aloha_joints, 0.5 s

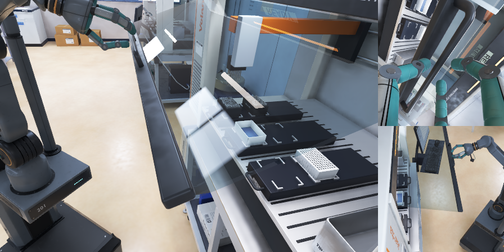R joints -3 -3 66 20 77 -63, 501 175 437, 64 64 -42, 29 29 91, 36, tips 0 -26 147, 22 13 146, -23 13 147. Torso joints 389. Camera 952 -298 562, -40 75 -53, 86 50 6
[-0.046, -0.049, 1.154, 0.358, 1.350, -1.102, 0.26, 0.000, -0.026, 0.147, 0.022, 0.013, 0.146, -0.023, 0.013, 0.147, 0.389]

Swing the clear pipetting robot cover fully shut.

[-0.118, -0.060, 1.368, 0.448, 1.123, -1.123, 0.26, 0.000, -0.026, 0.146, 0.023, 0.014, 0.147, -0.023, 0.014, 0.147, 0.388]
